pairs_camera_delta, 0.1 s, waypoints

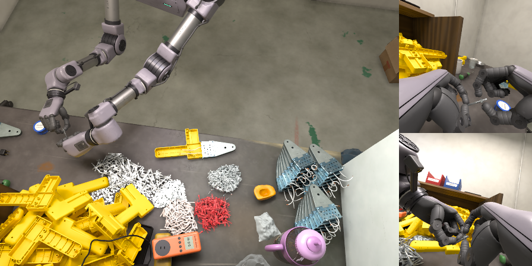R -520 -1 1088, 27 91 30, -23 37 -90, 5, tips 16 32 108, 22 60 110, 5 44 74, -11 40 66, -27 38 59. L -512 24 1100, -61 -12 78, 66 -62 42, 0, tips 15 -39 108, 21 -51 109, 5 -45 64, -12 -42 58, -28 -40 52. Base. Camera 1132, 3 -42 -91

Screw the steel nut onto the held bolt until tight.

R: position x=+0 y=-1 z=-1 rotation rx=+0.8 ry=+4.8 rz=+2.4 thumb thumb_x=-1 thumb_y=+1 thumb_z=+0 index index_x=+0 index_y=+0 index_z=+0 middle middle_x=+0 middle_y=+0 middle_z=+0 ring ring_x=+0 ring_y=+0 ring_z=+0 little little_x=+0 little_y=+0 little_z=-1 | L: position x=+0 y=+1 z=+0 rotation rx=+0.0 ry=-0.1 rz=+0.0 thumb thumb_x=+1 thumb_y=-3 thumb_z=-1 index index_x=+0 index_y=+4 index_z=-2 middle middle_x=+0 middle_y=+0 middle_z=+0 ring ring_x=+0 ring_y=+0 ring_z=+1 little little_x=+0 little_y=+0 little_z=+0 | base forward=+0 left=+0 turn_left=+0.0
